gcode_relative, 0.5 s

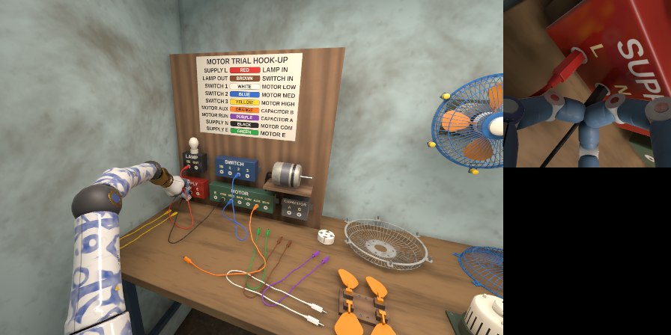R 702 318 78, 71 -5 -70, 29 -88 37, 2, tips 0 -10 132, 5 3 129, -8 6 132. Base. Camera -66 -306 547, 88 35 -33, 38 -93 2

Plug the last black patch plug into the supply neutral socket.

G91 G1 X-24.7 Y0.7 Z18.4 A0.3 B0.6 C3.1 S17.7
M100 (thumb) 0.0 -4.8 0.9
M100 (index) 3.8 2.3 1.5
M100 (middle) -3.9 1.8 1.7
